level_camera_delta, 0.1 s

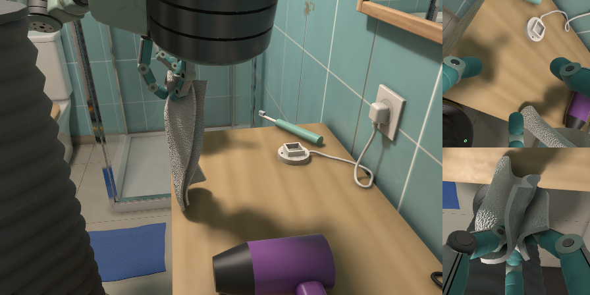R -81 217 548, -7 100 -1, -32 -3 -95, 7, tips 0 -8 146, 5 9 146, -16 6 146. L -66 232 790, 63 77 -15, 74 -64 -18, 75, tips 0 46 147, 40 -23 147, -40 -23 147. Camera 1288, -1 51 86, 100 2 0

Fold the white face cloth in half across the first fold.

R500500499496552500534t500533475i467475462m540479464 L500500500500500500501t500500500i500500500m500500500
